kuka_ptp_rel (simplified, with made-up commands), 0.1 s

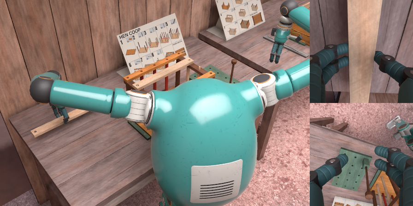R joints 85 111 -59 112 114 -99 -116, 327 -435 325, 0 1 -100, -79 62 0, 41, tips 0 -30 145, 12 28 147, -12 29 146. L joints 69 103 -89 94 -75 61 -147, 351 566 78, -1 0 -100, -86 -51 1, 34, tips 0 26 145, 12 -25 147, -12 -25 146. Torso joints 481. Base. Camera -871 312 1179, 75 -12 -65, -16 -99 -1

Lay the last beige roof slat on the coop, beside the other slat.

R: GRIP(41.4)
L: PTP_REL {A1 1.61, A2 1.28, A3 1.82, A4 1.81, A5 -0.07, A6 3.15, A7 1.50}
L: GRIP(19.1)
